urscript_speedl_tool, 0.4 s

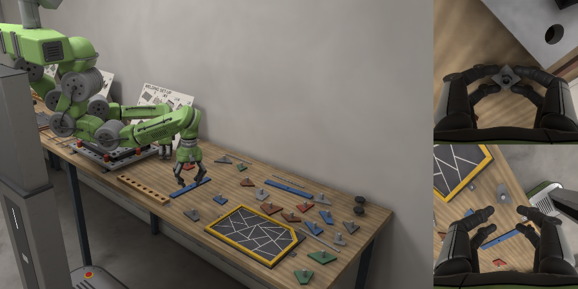R -100 719 1260, -1 100 0, -97 -1 -24, 37, tips 19 -27 147, 18 27 147, -18 26 146, -18 -26 146. L -256 873 1761, 0 100 0, 1 0 100, 19, tips 18 18 130, 18 -17 130, -18 -16 130, -18 17 130. Base. Camera 873, 0 41 91, 100 0 0

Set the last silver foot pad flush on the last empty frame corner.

speedl(in_tool([0.000, 0.000, 0.000, 0.00, 0.00, 0.00]), a=5) # right
rq_move(180) # right
set_thumb([0.000, 0.000, 0.000]) # right
set_index([0.000, 0.000, 0.000]) # right
set_middle([0.000, 0.000, 0.000]) # right
set_ring([0.000, 0.000, 0.000]) # right
speedl(in_tool([0.014, 0.011, -0.138, 0.00, 0.00, -0.01]), a=5) # left
rq_move(246) # left
set_thumb([0.000, 0.000, 0.000]) # left
set_index([0.000, 0.000, 0.000]) # left
set_middle([0.000, 0.000, 0.000]) # left
set_ring([0.000, 0.000, 0.000]) # left
set_base([0.000, 0.000, 0.000])
